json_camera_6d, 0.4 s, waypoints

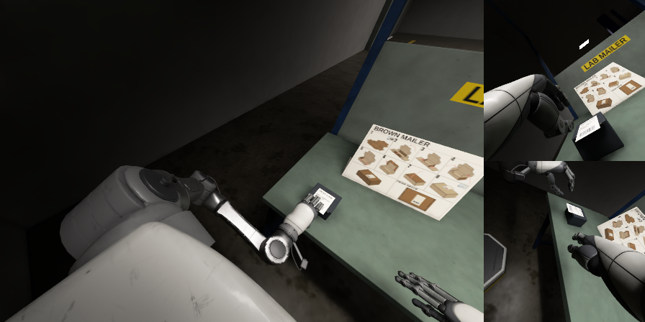R 469 414 388, 2 79 61, -15 -61 78, 39, tips 30 105 101, 29 155 104, 5 165 110, -19 156 105. L 272 181 610, 59 -2 81, -40 86 32, 29, tips 15 -28 134, 25 -74 135, 7 -74 135, -11 -75 132. Base. Camera 1566, 0 -70 -72
{"right": {"position": [0.469, 0.414, 0.388], "rotation": [-0.989, 0.109, -0.101, -0.146, -0.605, 0.782], "gripper": 0.039, "thumb": [0.030, 0.105, 0.101], "index": [0.029, 0.155, 0.104], "middle": [0.005, 0.165, 0.110], "ring": [-0.019, 0.156, 0.105]}, "left": {"position": [0.272, 0.181, 0.610], "rotation": [0.701, 0.508, -0.500, -0.398, 0.861, 0.318], "gripper": 0.029, "thumb": [0.015, -0.028, 0.134], "index": [0.025, -0.074, 0.135], "middle": [0.007, -0.074, 0.135], "ring": [-0.011, -0.075, 0.132]}, "base": [0.000, 0.000, 0.000]}

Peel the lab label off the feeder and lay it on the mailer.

{"right": {"position": [0.468, 0.414, 0.388], "rotation": [-0.989, 0.109, -0.101, -0.147, -0.605, 0.783], "gripper": 0.039, "thumb": [0.030, 0.104, 0.102], "index": [0.028, 0.154, 0.105], "middle": [0.005, 0.165, 0.110], "ring": [-0.019, 0.157, 0.105]}, "left": {"position": [0.273, 0.203, 0.668], "rotation": [0.696, 0.513, -0.503, -0.402, 0.858, 0.319], "gripper": 0.029, "thumb": [0.015, -0.028, 0.134], "index": [0.025, -0.074, 0.135], "middle": [0.006, -0.073, 0.135], "ring": [-0.011, -0.075, 0.132]}, "base": [0.000, 0.000, 0.000]}
